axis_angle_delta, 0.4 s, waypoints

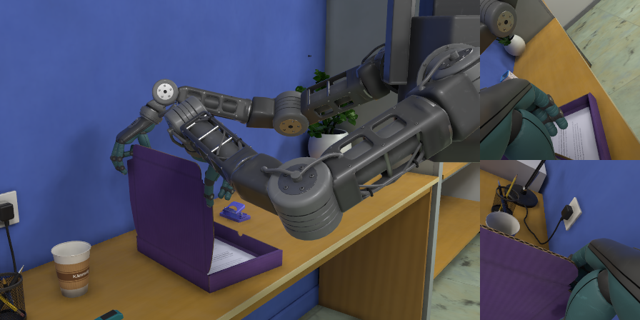R 727 -285 994, -3 2 -100, 90 44 -2, 40, tips 15 20 125, 24 74 125, 6 75 126, -10 40 66. L 476 -25 997, 8 -8 -99, 49 87 -3, 41, tips 15 -19 125, 24 -75 126, 6 -75 126, -10 -40 66. Base. Camera 368 1159 1374, 5 -97 -24, -100 -5 -1

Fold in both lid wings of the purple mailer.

right position: 0.3 -1.0 0.1; rotation: 0.62 0.49 -0.61 2.7; gripper: 3.9; thumb: 0.0 0.0 0.0; index: 0.0 0.1 0.0; middle: 0.0 0.0 0.0; ring: 0.0 0.0 0.0
left position: 0.0 0.0 0.0; rotation: -0.64 -0.62 -0.46 7.3; gripper: 4.1; thumb: 0.0 0.0 0.0; index: 0.0 0.0 0.0; middle: 0.0 -0.1 0.0; ring: 0.0 0.0 0.0
base: 0.0 0.0 0.0
